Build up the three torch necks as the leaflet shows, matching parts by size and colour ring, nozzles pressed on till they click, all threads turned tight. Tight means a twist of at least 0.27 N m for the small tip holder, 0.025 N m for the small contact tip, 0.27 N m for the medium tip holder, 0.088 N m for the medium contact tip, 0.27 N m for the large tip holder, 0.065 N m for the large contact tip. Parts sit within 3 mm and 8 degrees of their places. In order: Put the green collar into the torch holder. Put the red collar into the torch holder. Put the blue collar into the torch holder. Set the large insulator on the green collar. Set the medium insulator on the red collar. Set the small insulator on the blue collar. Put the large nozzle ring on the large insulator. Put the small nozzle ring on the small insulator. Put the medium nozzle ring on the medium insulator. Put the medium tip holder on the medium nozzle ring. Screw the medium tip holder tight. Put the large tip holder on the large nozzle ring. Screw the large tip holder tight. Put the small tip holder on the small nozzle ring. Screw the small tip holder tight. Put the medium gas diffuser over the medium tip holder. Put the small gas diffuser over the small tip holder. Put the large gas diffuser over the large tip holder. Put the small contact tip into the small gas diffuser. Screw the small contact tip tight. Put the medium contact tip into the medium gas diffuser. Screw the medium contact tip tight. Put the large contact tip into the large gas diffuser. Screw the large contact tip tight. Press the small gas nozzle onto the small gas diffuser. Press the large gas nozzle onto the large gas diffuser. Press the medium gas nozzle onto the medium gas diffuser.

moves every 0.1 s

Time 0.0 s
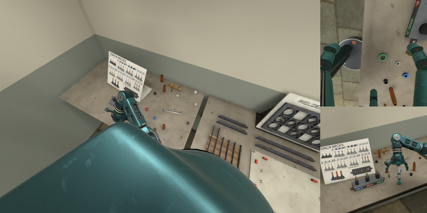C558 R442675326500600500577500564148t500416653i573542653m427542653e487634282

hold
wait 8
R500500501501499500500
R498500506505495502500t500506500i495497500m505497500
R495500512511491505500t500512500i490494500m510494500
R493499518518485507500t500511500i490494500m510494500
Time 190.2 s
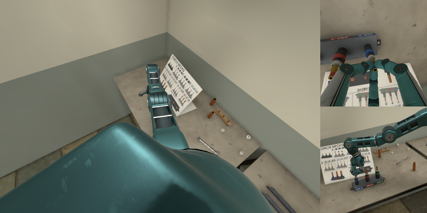C558 R489671379505597526516474595005t500491652i510506652m490506652e498600317

R500500503501556501500t499506497i489498495
R500500503501556501500t499506497i489497495
R500500503501556501500t499506497i489497495
R501500503501557501500t499506497i489497494m512493492
R502500503501557501500t499506497i488497494
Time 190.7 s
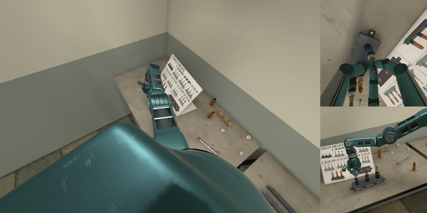C558 R489671379524596511586474543005t500491652i510506652m490506652e499602316

R502500503501556501500t499506497i488497494
R502500503501556500500t499507497i488497494m511493493
R503500502502557500500t499507497i488497494
R503500502502556500500t499507497i489497494
R503501501501555500500t499507496i489497494
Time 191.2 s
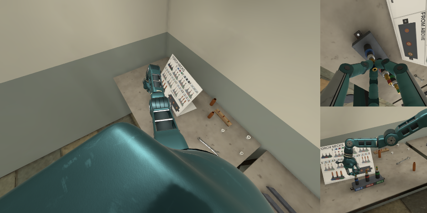C559 R489671380520596483575474439005t500490652i510506652m490506652e500606314

R503501501501551500500t499507496i489497494
R503500500501542500500t499507497i489497495m511494494
R502500500501524499500t499507497i489497495
R501500500501508499500t499508497i489497495
Rt499508497i490497495m512493493
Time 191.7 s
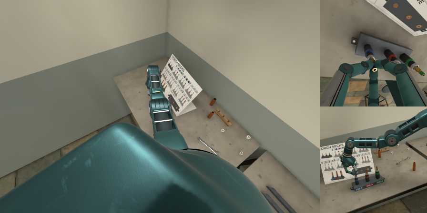C559 R489671380509597476536474410005t500490652i509505652m490506652e499607313

Rt499507497i489497495
Rt499505498i493498497m508495496
R501501499t500501499i498500499m502499499
R501501499500497500500t500499500i501500500m499500500
R501501499500491500500t500498500i501501500m499501500
R500501498501482500500t500498500i502501500m498501500
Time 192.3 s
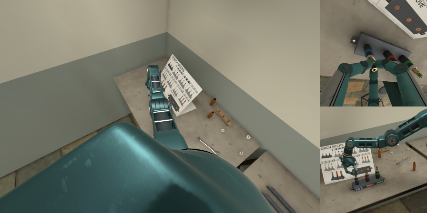C558 R489671380511597476541474412008t500488653i511506652m488507652e499607313

R499500498501463500500t500498500i502501500m498501500
R499500498500448500500t500497500i503502500m497501500
R499500498500442501500t500498499m499500500
R500500498501441502500
R501500499501441502500
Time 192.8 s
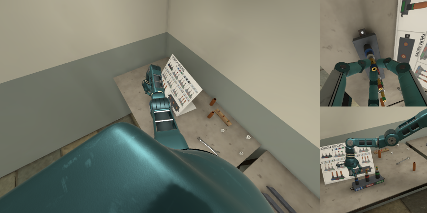C558 R489671380524597498596475489015t500484652i514508652m486508652e500607314

R501500499500441501500
R500499499500441500500
R501499499500441500500
R501499499499441500500
R501500499499441500500
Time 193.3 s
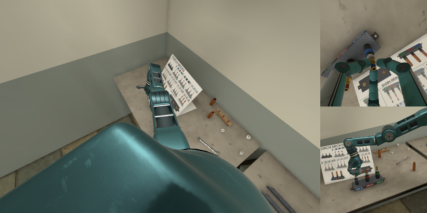C558 R490671380513597521553476581015t500484652i514508652m486508652e500599318

R501500499500441500500
R501499499500441500500
R501499500500441500500
R501499500500441499500
R501500500500441499500t500499501m499500500
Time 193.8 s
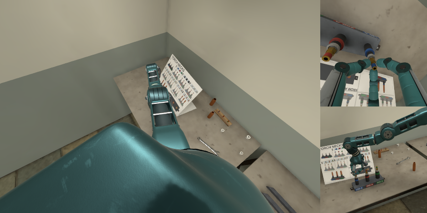C558 R490671380487597521451475584015t500484652i514508652m486508652e498595319

R501500500500442500500
R501500501500441500500
R500500501500441499500
R499500502501441499500
R499500502500441500500
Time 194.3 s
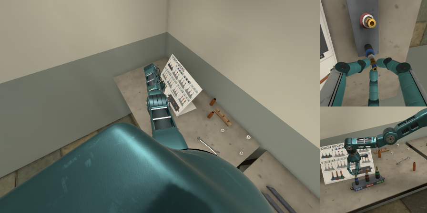C558 R490671380476597498403475494016t500483653i514508652m486508652e497602315

R499500501500441500500
R500500501501441500500
R499501501501441500500
R499500501500443500500t500505500i497498500m503498500
R499500501500448500500t500506500i496498500m504498500
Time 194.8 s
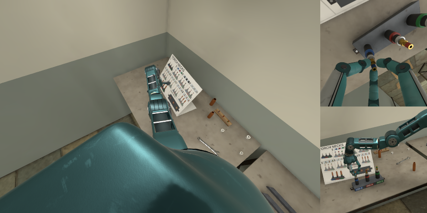C558 R489671380490597477461475411013t500486653i513507653m487508653e498608313

R499500501501457500500t500506500i496497500m504497500
R500500500501473500500t500506500i495497500m505497500
Rt500500499i499500500m505497500
R501500499500505501500t500504497i496498497m504498497
R501501499500520501500t500507495i492495494m508495494
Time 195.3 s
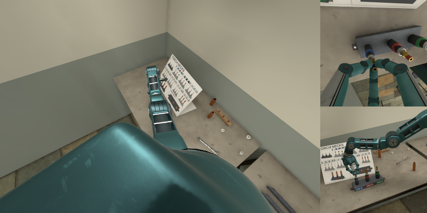C558 R489671380496597477484476404006t500489652i510506653m490506653e499609312

R502500499499539500500
R502499498499553500500t500507497
R501499498500558500500t500507497i492495496m509495495
R501499498500559499500t500508497i491495495m511494494
R500499498500559499500t500508496i490494494m511493493
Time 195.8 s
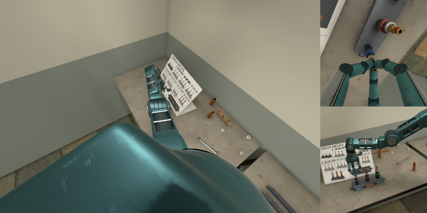C558 R490671380478597488416475452005t500490652i509505652m490506652e498607313

R500499498500559500500
R499499499500559500500
R499499499499559500500
R499499499500559500500
R499499500500559501500
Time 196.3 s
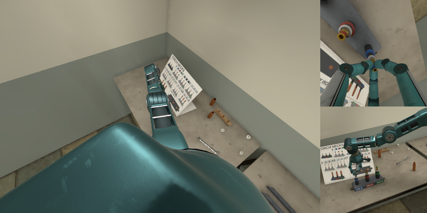C558 R490671380482597516426476562005t500490652i509505652m490506652e497600317

R498499500500560501500
R498499501500560501500
R499499501500559501500
R499499502500559501500
R499499502500560501500
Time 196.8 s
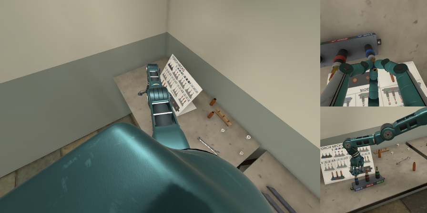C558 R489671379507597523523476594005t500490652i509505652m490506652e498596319

R500499502501560501500
R500499503501560501500
R500499503501560501500
R501499503501560501500
R502499503501560501500
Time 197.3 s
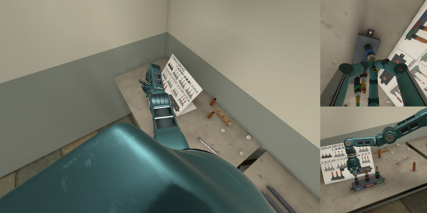C559 R489671380525597504594475521005t500490652i509505652m490506652e500602316

R502499503502560501500
R502499502502559500500
R503499502501559500500
R503500501501558500500
R503499501502554500500
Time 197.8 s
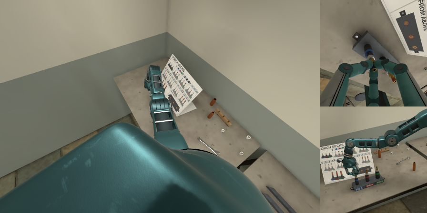C559 R489671380516597480563475426005t500489652i509505652m490506652e500607313

R502499501502544500500
R501499500501525500500
R501499500i491495495m511493493
hold
hold
Rt500506498i494497497m507495496
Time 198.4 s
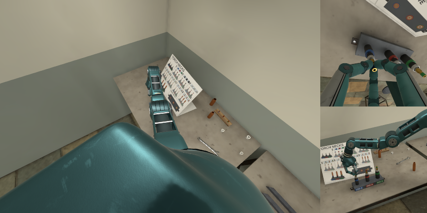C559 R489671380509597477536476410005t500490652i509505652m490506652e500609312

R501499499501498500500t500501499i499499499m502499499
R500499499500493500500t500499500i501500500m499500500
R500500499500485500500t500498500i501501500m499501500
R500500499500467499500t500498500i502501500m498501500
R499500498499450499500t500498500i502501500
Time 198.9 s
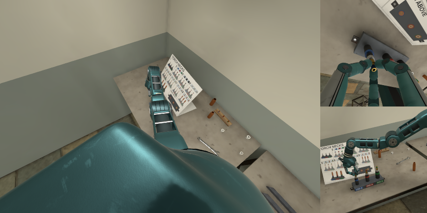C558 R489671380513597480552476418009t500487653i510506652m488507652e500609312

R499500498499443499500t500498500m498501500
R499500498499442500500t500499499
R500500498500441500500t500499499
R500499499500441500500
R501500498500441500500i501501500
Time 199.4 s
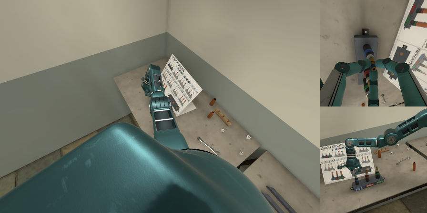C558 R489671380526597502596474506013t500485652i512507652m486508652e500605315

R501499498500441500500
R501499499499441500500t500499501
R501499499499441500500
R501500499500442500500i501501501
R502500499500442500500
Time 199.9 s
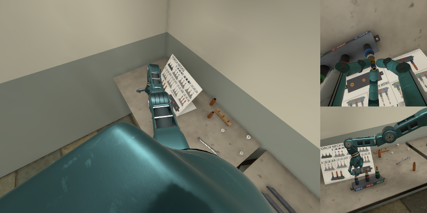C558 R490671380507596525528474592015t500483653i513508652m486508652e499601317

R502499499500441500500
R501499500500441499500
R501500500500441499500
R501500501500441500500
R501501501500441500500
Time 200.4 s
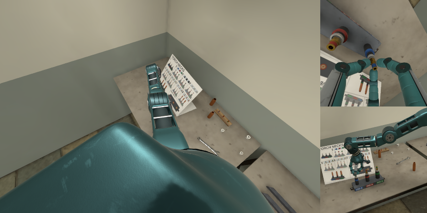C558 R490671380480596518430473566016t500483653i514508653m486508652e498601316

R501500502500441499500
R500499502500441499500
R499500502501441500500
R499501501501441500500
R499500501500441499500
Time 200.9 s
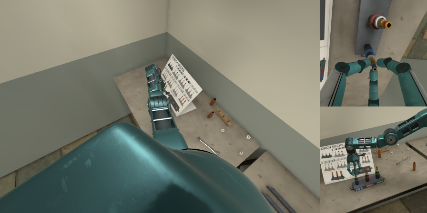C558 R490671380475596491410473466016t500483653i514508653m486508652e498605314

R499499501500441500500
R499500501501442500500t500503500i497498500m502499500
R499501501501447500500t500506500i495497500m504497500
R499500501501454500500
R500500500500470500500t500506500i494497500m505497500
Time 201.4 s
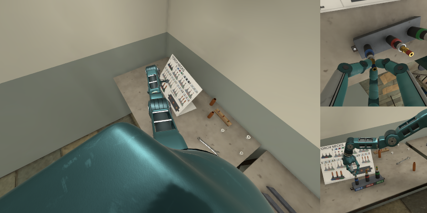C558 R489671380495597475481474405008t500488653i511506653m489506653e498607313

R500500500500487500500t500501499i498499499m501499499
R501500500500503501500t500504498i494497497m506497497
R501500499500516501500t500507496i490494494m510494494
R502500499500535500500t500508496i489494493m510494494
R502500498500551500500
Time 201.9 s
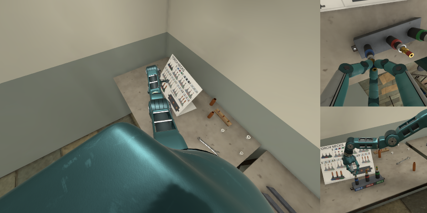C558 R490671380491597476467474409005t500489652i509505653m490506653e499607313

R502500498500558500500t500506497i492496495m509495495
R501500498500559500500t500507497i491495495m510494494
R501499498499559500500t500507496i490495494m511493493
R500499498499559500500t500508496i489494494m512493493
R500500499499559499500
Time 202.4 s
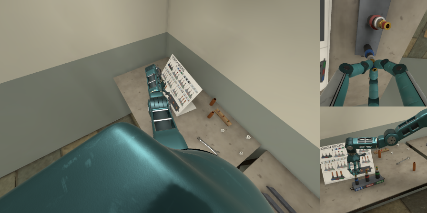C558 R490671380474596494406473478005t500490652i509505652m490506653e498605314

R499499499500559499500i489494494
R499499499500559500500i489494493
R499500499500559501500
R499499500500559501500
R499499500500559501500
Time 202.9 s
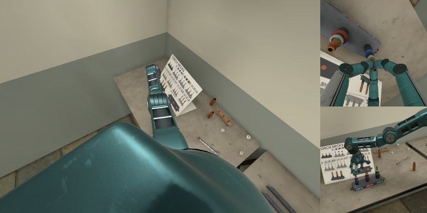C558 R490671380484596521438474574005t500490652i509505652m490506652e498601316

R499499501500560501500
R499499501500560501500
R499499502500560501500
R500499502500559501500
R500499502500560501500
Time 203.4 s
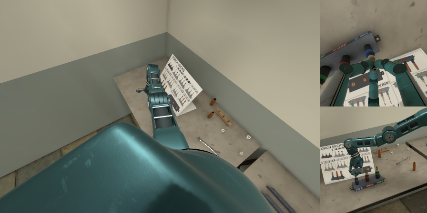C558 R489671379514596522548474584005t500490652i509505652m490506652e499601317

R500500503501560501500
R501499503501560501500
R502499503501560501500
R502500502501560501500
R502500502502560500500
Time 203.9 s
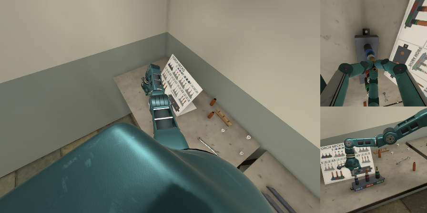C559 R489671380526596497596474494005t500489652i509505652m491505652e500604315

R503499502502559500500
R503500501501558500500
R503500501501555500500
R503500501501548500500
R502499500501528500500
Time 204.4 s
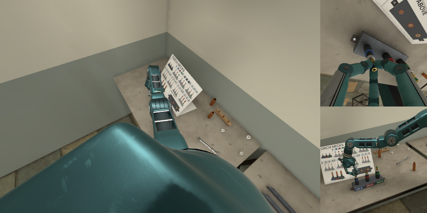C559 R489671380511596476544474414005t500489652i509505652m490506652e500607313

R501499500501510499500t500508496i489495494
hold
hold
R501499499501499500500t500506497i492496496m509495495
R501499499501497500500t500502499i497499499m503498498
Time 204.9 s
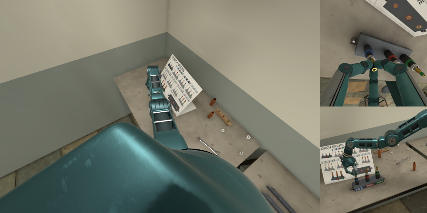C559 R489671380510597476536474411005t500489652i509505652m490506652e499607313

R500500499500493500500t500499500i501500500m499500500
R500500499500486500500t500499500i501501500
R500500499500471500500t500498500i502501500m499501500
R499500498500457500500t500498500m498501500
R499500498500451500500t500497500i503502500m497502500
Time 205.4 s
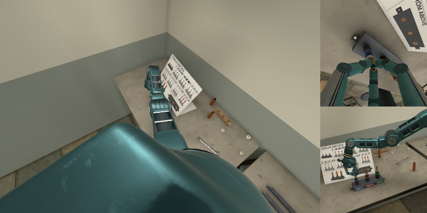C558 R489671380519597482570474433010t500486653i511506652m488507653e499607313

R499500499500449500500
R500499499500449500500
R500499498500450501500
R500500498499450501500
R500500499499450500500t500503500i498499500m503498500
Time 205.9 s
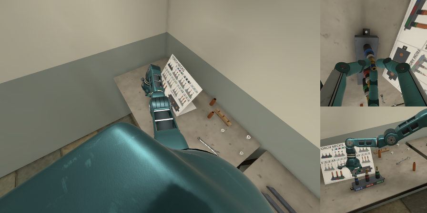C558 R489671380525597505595474518016t500484653i513508652m485508653e500605315

R500499499500451500500t500506500i496498500m505497500
R501499499500456500500
R501500499500470500500t500501500i496497500m506497500
R501500499500487500500i499500500m506497499
R501500500500503500500t500504498i497498498m504498497
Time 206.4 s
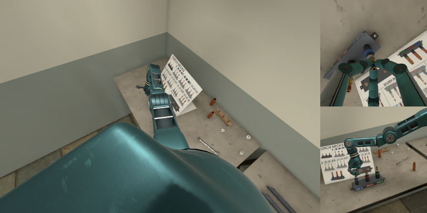C558 R489671380517597520565474571008t500487653i510506653m490506654e500602316

R500500500499516500500t500509496i493496495m507496495
R499500501500532500500t500511496i489494494m509495494
R499500502500544499500t500508497i491495495m507496496
R500500503500550500500i491494495m508496496
R500500503501551500500t500508496i490494494m509495495
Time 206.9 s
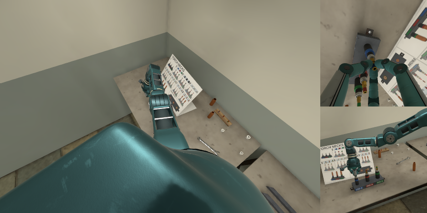C558 R489671380526597505594474520005t500489653i510506652m491505653e500603316

R501500503501551500500t500509495i489493493m510494494
R502500503501551500500i489493493
R502500502501551500500i489493493
R502500502500551500500
R503499502500550500500
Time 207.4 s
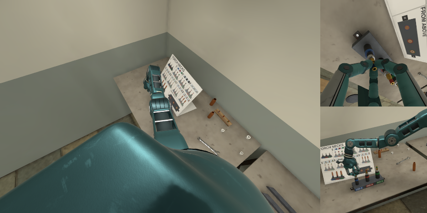C558 R489671380519597482571474434005t500489652i510505652m491505653e500606314

R503499501501545500500
R502500501501528499500
Ri490494494m512493493
hold
hold
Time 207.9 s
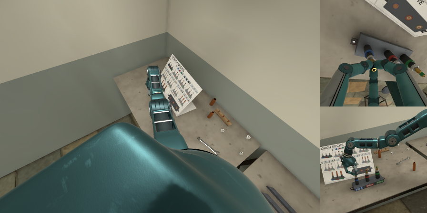C558 R489671381510597476537475410005t500489652i508505651m490506653e499607313

Rt500504498i495497497m506496496
R500500499500498500500t500499500i499500500m500500501
R500500499500493500500i501500500m499500500
R499500499500486500500t500498500i501501500m499501500
R499500499499470500500i502501499m498501499
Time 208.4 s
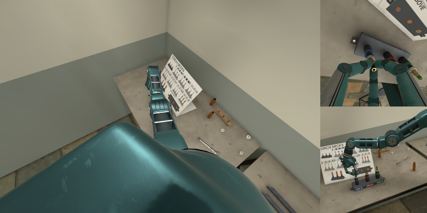C558 R489671380512597477543475413008t500488652i510506652m488507654e499608313

R499500498499454500500t500497500i502501500
R499499498500448500500t500493499i506504500m494503499
R499499498500446500500t500492500
R500500498500446501500t500495500i505503501
R500500499500446501500t500499501
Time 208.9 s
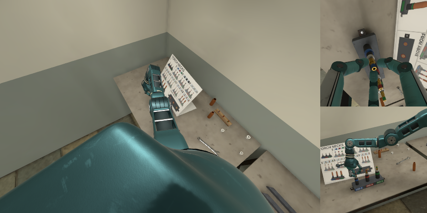C558 R489671380526597497596474487022t500479652i516509652m483510652e500605314

R501500499500446500500t500501500
R500499498500446500500
R501499498500446500500
R501499499500446500500
R501500499499447500500
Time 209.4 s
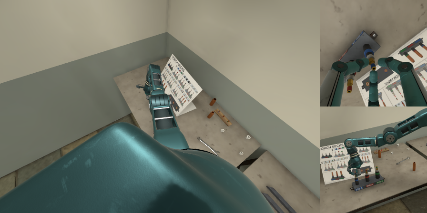C558 R489671380516596521561473575023t500480652i517510653m482510652e499602316

R501500499499447499500
R502499499500446500500
R502500499500446500500
R502500500500446500500
R501500500500446499500
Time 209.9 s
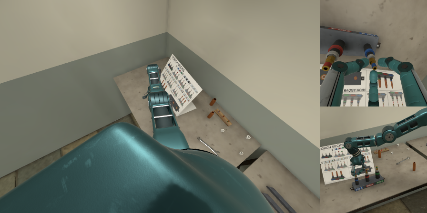C558 R490671380494596526479473594023t500480652i517510653m482510652e499600317

R501500500500446499500
R500500501500446500500
R500500502500446500500
R500500501500447499500
R500500501501449499500
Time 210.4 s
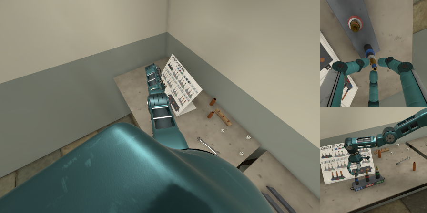C558 R490671380474596506406474523023t500480652i517510653m482510652e498602316

R500500501501451499500
R499503501502450494500
R497505501505447489500
R497506499508450488500
R498505498509456490500
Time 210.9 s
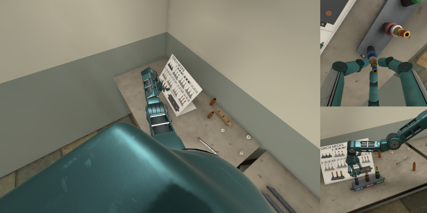C558 R490673380490599492425488435023t500480652i517510653m482510652e495613308

R499504498508464493500
R500503499507473495500
R500502499504485498500
hold
hold
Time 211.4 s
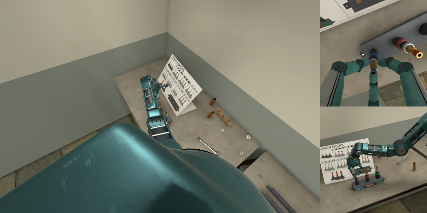C558 R489674380500600500458500409023t500480652i517510653m482510652e496623300

hold
hold
R500500500t500502500i497499500m502499500
Rt500504500i496497500m504498500
Rt500504500i495497500
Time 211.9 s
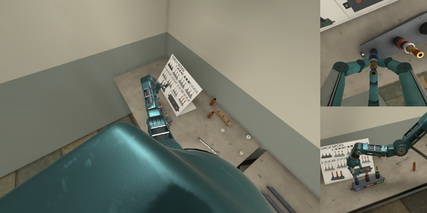C558 R489674380500600500457500409018t500483652i514508653m484509652e496623300

Rt500504500i495497500m504498500
Rt500504500i495497500m504498500
Rt500504500i497498500m504498500
Rt500504500i500500499m504497500
Rt500507497i488493494m510494495
Rt500522487i470483477m528484479
